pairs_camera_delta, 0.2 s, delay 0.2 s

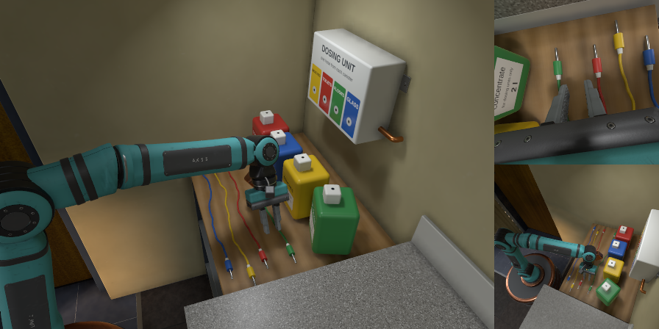R 71 178 940, 17 96 22, -93 23 -28, 25. Camera 1630, -2 -79 -61

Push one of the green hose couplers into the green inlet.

position x=+25 y=+7 z=-6 rotation rx=-1.4 ry=-2.4 rz=-3.3
